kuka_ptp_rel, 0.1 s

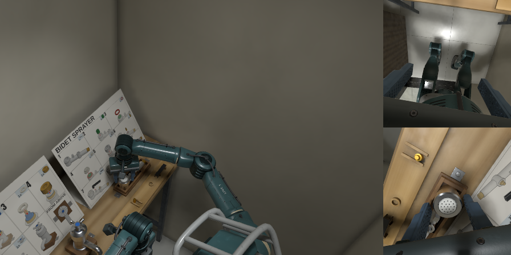R joints 98 31 -89 62 94 -98 -107, 586 -231 907, 0 0 -100, 66 75 0, 55. L joints 135 29 -87 111 136 -97 86, 280 67 1080, 0 0 -100, 0 -100 0, 110. Torso joints 261. Base. Camera 12 428 2116, 31 -64 -71, -82 -55 14

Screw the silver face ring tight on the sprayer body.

R: PTP_REL {A1 -0.27, A2 -0.34, A3 0.60, A4 -0.36, A5 -0.59, A6 -0.43, A7 -11.05}
